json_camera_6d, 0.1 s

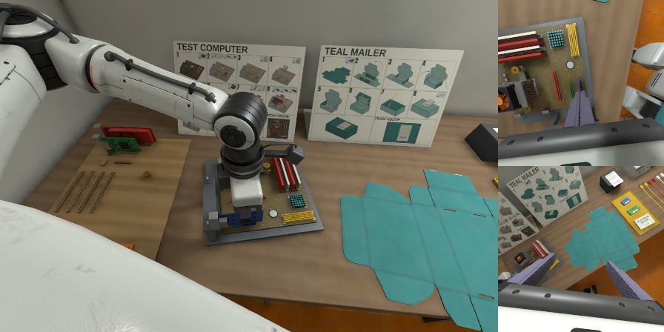R 320 5 177, 14 28 95, 71 64 -29, 128. L -10 105 487, 0 64 77, 14 76 -64, 0. Base. Camera 529, 0 -64 -77
{"right": {"position": [0.320, 0.005, 0.177], "rotation": [0.690, -0.717, 0.102, 0.709, 0.641, -0.294], "gripper": 0.128}, "left": {"position": [-0.010, 0.105, 0.487], "rotation": [0.991, -0.105, 0.085, 0.136, 0.758, -0.638], "gripper": 0.000}, "base": [0.000, 0.000, 0.000]}

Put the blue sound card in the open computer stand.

{"right": {"position": [0.320, 0.006, 0.177], "rotation": [0.690, -0.716, 0.102, 0.709, 0.641, -0.293], "gripper": 0.128}, "left": {"position": [-0.010, 0.103, 0.485], "rotation": [0.991, -0.106, 0.086, 0.136, 0.758, -0.638], "gripper": 0.015}, "base": [0.000, 0.000, 0.000]}
